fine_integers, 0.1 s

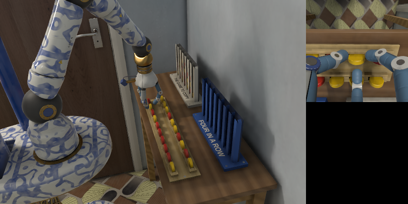R 405 216 807, 1 0 -100, 50 87 0, 32, tips 0 -24 147, 21 12 147, -21 12 147. Base. Camera 287 -728 1425, 12 83 -54, 98 -20 -9
40514,21618,80748,8048,30313,19,3232,0,-2428,14671,2073,1228,14706,-2076,1225,14706,0,0,0

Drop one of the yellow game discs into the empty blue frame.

40535,21648,80315,8044,30301,33,3244,0,-2427,14675,2061,1168,14718,-2063,1167,14718,15,1,1
